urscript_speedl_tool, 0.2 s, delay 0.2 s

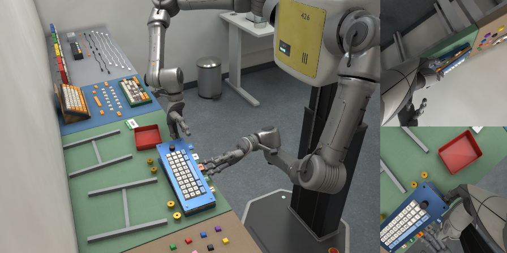R -78 750 1011, 39 61 -69, -37 79 49, 77, tips 11 4 134, 26 98 136, 7 97 135, -11 44 71. L 46 741 901, -72 -56 -40, 58 -81 8, 43, tips 26 -88 116, 35 -142 117, 6 -152 123, -23 -143 118. Base. Camera 854, -4 57 82, 100 7 0

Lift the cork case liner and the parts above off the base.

speedl(in_tool([0.000, 0.000, 0.000, 0.00, 0.00, 0.00]), a=5) # right
rq_move(70) # right
set_thumb([0.000, 0.000, 0.000]) # right
set_index([0.000, 0.000, 0.000]) # right
set_middle([0.000, 0.000, 0.000]) # right
set_ring([0.000, 0.000, 0.000]) # right
speedl(in_tool([0.003, -0.065, 0.092, 0.00, -0.03, -0.01]), a=5) # left
rq_move(150) # left
set_thumb([0.000, 0.000, 0.000]) # left
set_index([0.000, 0.000, 0.000]) # left
set_middle([0.000, 0.000, 0.000]) # left
set_ring([0.000, 0.000, 0.000]) # left
set_base([0.000, 0.000, 0.00])
